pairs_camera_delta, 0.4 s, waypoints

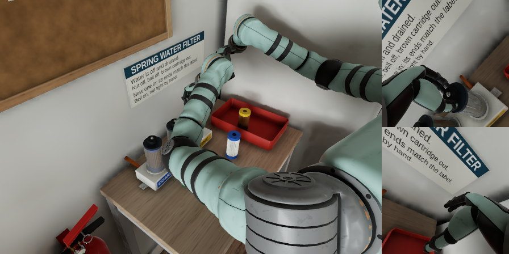R 119 -212 937, 1 77 64, -52 -54 66, 76, tips 12 -5 104, 18 83 105, 4 83 105. L 12 -73 878, 1 77 63, 76 41 -51, 25, tips 12 -20 105, 17 -58 106, 3 -57 106. Base. Camera 670, -1 -77 -64

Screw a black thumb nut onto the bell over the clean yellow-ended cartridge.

R: position x=+0 y=+0 z=+0 grip=+1 thumb thumb_x=+0 thumb_y=-1 thumb_z=+0 index index_x=+0 index_y=+0 index_z=+0 middle middle_x=+0 middle_y=+0 middle_z=+0 | L: position x=+1 y=+1 z=+0 rotation rx=+0.4 ry=+18.3 rz=+14.7 grip=-19 thumb thumb_x=+4 thumb_y=-33 thumb_z=-15 index index_x=-1 index_y=+25 index_z=-11 middle middle_x=+1 middle_y=+13 middle_z=-5 | base forward=+0 left=+0 turn_left=+0.0
